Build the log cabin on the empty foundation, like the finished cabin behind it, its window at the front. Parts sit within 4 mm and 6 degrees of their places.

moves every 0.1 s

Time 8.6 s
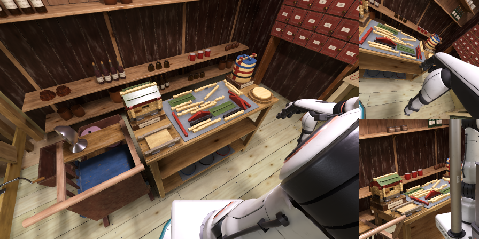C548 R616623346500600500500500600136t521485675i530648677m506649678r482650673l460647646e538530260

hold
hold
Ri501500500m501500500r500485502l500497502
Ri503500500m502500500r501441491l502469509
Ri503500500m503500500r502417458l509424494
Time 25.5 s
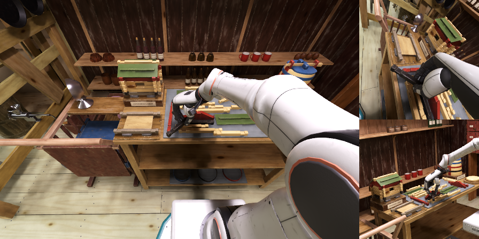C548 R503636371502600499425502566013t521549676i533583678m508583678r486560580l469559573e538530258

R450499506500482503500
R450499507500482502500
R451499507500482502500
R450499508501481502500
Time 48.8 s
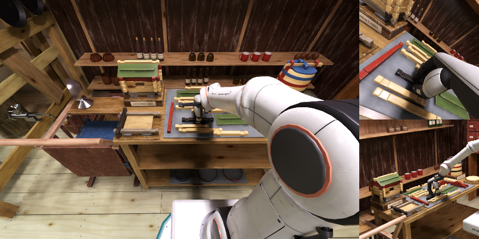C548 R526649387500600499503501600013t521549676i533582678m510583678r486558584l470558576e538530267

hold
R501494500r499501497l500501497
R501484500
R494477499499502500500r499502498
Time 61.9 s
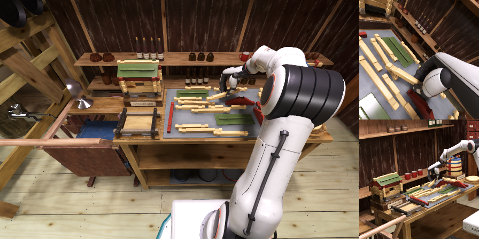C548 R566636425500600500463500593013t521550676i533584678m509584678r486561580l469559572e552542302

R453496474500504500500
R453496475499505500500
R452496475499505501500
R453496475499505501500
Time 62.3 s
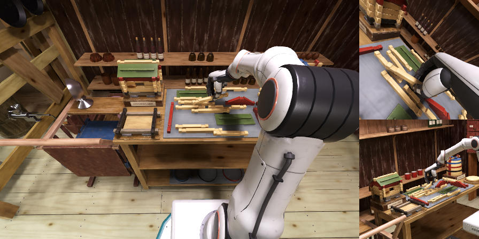C548 R546634414500600500470500596013t521550676i533584678m509584678r486561580l469559572e543535288

R453496475500505500500
R452495475500505500500
R453495475499505501500
R453496474499505501500
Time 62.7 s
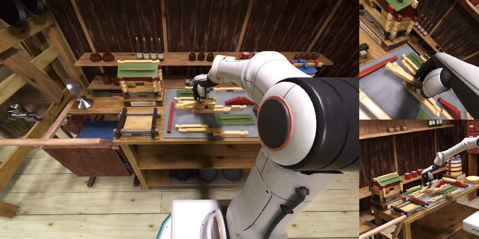C548 R525633404501600500478500598013t521550676i533584678m509584678r486561580l469559572e538532276

R453496474499505501500
R453495475500505501500
R452495475500505501500
R453496475499505501500
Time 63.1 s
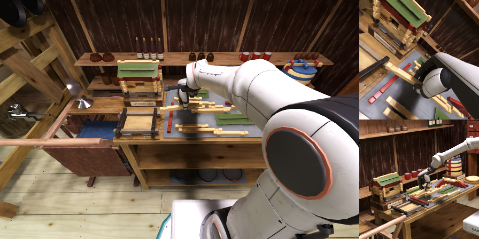C548 R507632394501600501485500599013t521550676i533584678m509584678r486561580l469559572e537530267

R452497474499505501500
R453496475499505501500
R453497475499505501500
R453497475499505501500
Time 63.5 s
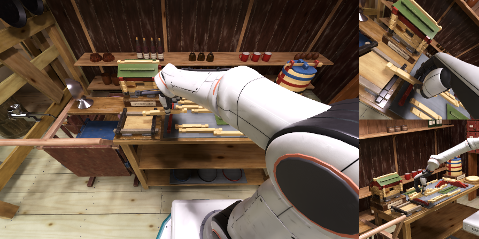C548 R483630382500600500494500600013t521550676i533584678m509584678r486561580l469559572e536530264

R453497474499504501500
R453496475499503501500
R453497475499502500500
R457502477499501500500
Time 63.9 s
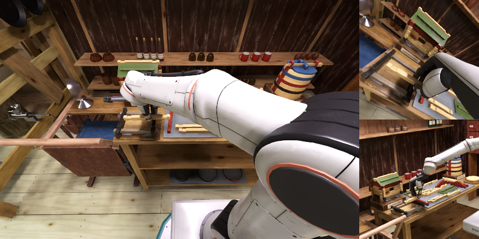C548 R463629372501600500499500600013t521550676i533584678m509584678r486561580l469559572e533530266

R461506479499501501500
R473512485
R486515492
R496511497
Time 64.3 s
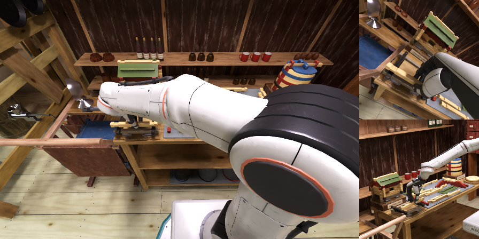C548 R450634365501600500500500600013t521550676i533584678m509584678r486561580l469559572e528531269

hold
hold
R502499500
hold
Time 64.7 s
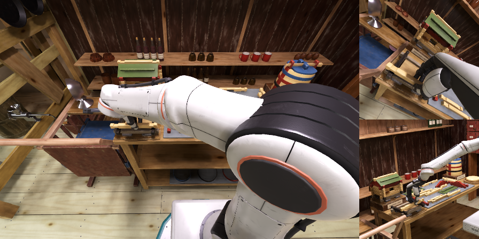C548 R450635365500600500500500600013t521550676i533584678m509584678r486561580l469559572e527531270

hold
R502499500
hold
hold
hold
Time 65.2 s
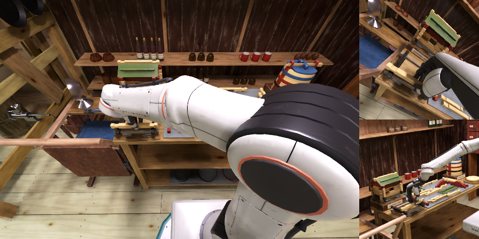C548 R450635365500600499500501600013t521550676i533584678m509584678r486561580l469559572e528531270

R501502500501500501500
R501505500501499502500
R501508500
R501508500
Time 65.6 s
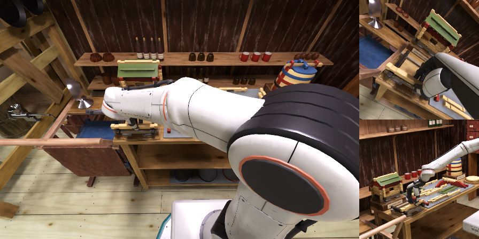C548 R450637365499600500499500600013t521550676i533584678m509584678r486561580l469559572e528531270

R501508500
R501506500
R501503500
hold
